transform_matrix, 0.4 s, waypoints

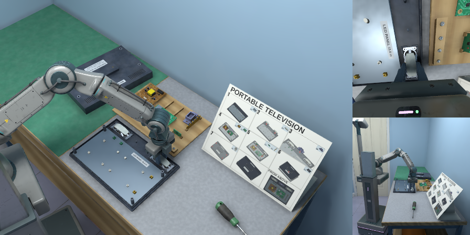R -170 -574 38, 0 -1 -100, 26 -96 1, 26. Base. Camera -960 -158 1286, 56 -35 -75, -53 -85 -1
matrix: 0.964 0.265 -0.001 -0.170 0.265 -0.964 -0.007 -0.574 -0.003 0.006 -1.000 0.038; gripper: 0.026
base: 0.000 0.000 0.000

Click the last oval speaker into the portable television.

matrix: 0.964 0.265 -0.003 -0.171 0.265 -0.964 0.002 -0.574 -0.002 -0.003 -1.000 0.038; gripper: 0.041
